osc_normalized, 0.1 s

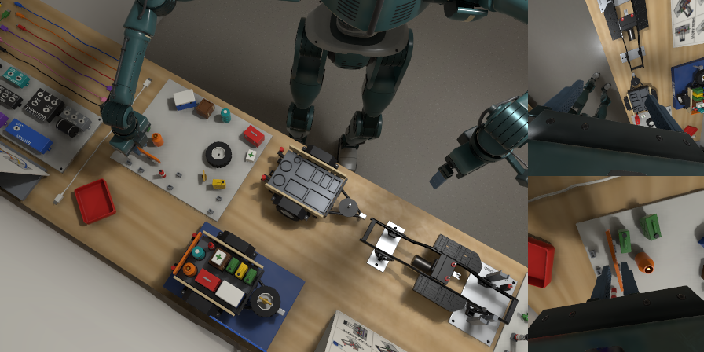R 422 -585 919, 0 0 -100, -92 40 0, 19. L 516 187 1269, 0 0 -100, 57 -82 0, 110. Base. Camera 880 -163 2172, -32 -4 -95, -13 99 0

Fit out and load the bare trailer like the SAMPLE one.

[0.000, 0.000, -0.042, 0.000, 0.000, 0.000, 0.66, 0.000, 0.000, 0.000, 0.000, 0.000, 0.000, -1.00, 0.000, 0.000, 0.000]
